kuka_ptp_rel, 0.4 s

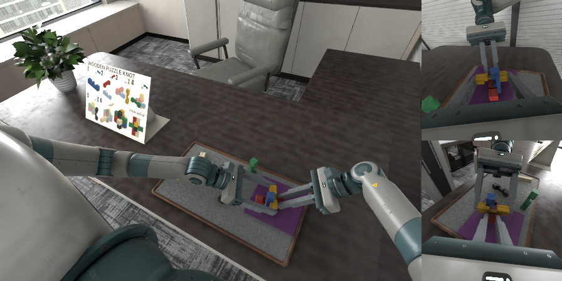R joints 44 49 -62 81 -65 76 -96, 520 -227 49, -29 72 -63, 93 37 0, 21. L joints 33 17 -72 103 -151 35 9, 508 -196 62, 33 -83 -46, -93 -37 0, 87. Torso joints 779. Base. Camera 98 -269 746, 57 40 -72, 51 -86 -8

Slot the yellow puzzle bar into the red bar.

R: PTP_REL {A1 -0.07, A2 -0.09, A3 0.02, A4 -0.28, A5 0.11, A6 0.16, A7 -0.37}
R: GRIP(35.7)
L: PTP_REL {A1 0.38, A2 0.00, A3 -0.15, A4 0.08, A5 0.31, A6 0.74, A7 0.02}
L: GRIP(76.9)
